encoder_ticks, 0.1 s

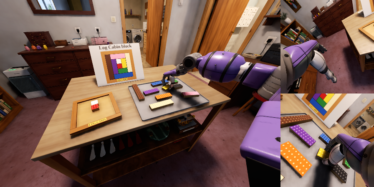R joints 94 88 -60 90 86 -50 5, 528 -507 31, 0 0 -100, 100 -2 0, 28, tips 15 25 124, 24 67 125, 6 68 125, -10 41 60. L joints 114 79 -36 115 85 -98 32, 462 353 246, 0 0 -100, -100 0 0, 96, tips 15 12 123, 21 -106 124, 4 -106 125, -12 -107 122. Torso joints 261. Base. Head -35 37. Camera 199 -50 376, 65 -46 -61, -58 -81 0
3119,3046,1360,3078,3026,1474,2102,28,15,25,124,24,67,125,6,68,125,-10,41,60,3350,2945,1634,3362,3010,930,2413,96,15,12,123,21,-106,124,4,-106,125,-12,-107,122,261,0,0,2048,1644,2473

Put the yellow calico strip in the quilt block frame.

3136,3049,1382,3086,3027,1439,2099,13,18,53,115,22,51,120,5,55,120,-10,42,58,3350,2945,1634,3361,3010,931,2413,96,15,12,123,21,-106,124,4,-106,125,-12,-107,122,261,0,0,2048,1645,2473
